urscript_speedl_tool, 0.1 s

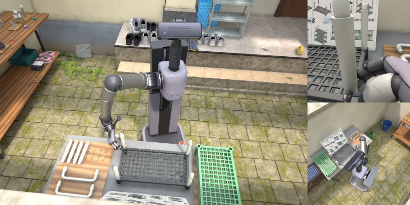R -170 1117 661, 73 65 -20, -28 2 -96, 16, tips 13 24 105, 20 53 106, 6 52 105, -8 36 47. Base. Camera 1196, 1 74 67, 100 -2 0

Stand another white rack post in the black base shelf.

speedl(in_tool([-0.035, 0.003, 0.028, 0.00, 0.00, 0.00]), a=5)
rq_move(251)
set_thumb([0.000, 0.000, 0.000])
set_index([0.000, 0.000, 0.000])
set_middle([0.000, 0.000, 0.000])
set_ring([0.000, 0.000, 0.000])
set_base([0.000, 0.000, 0.00])
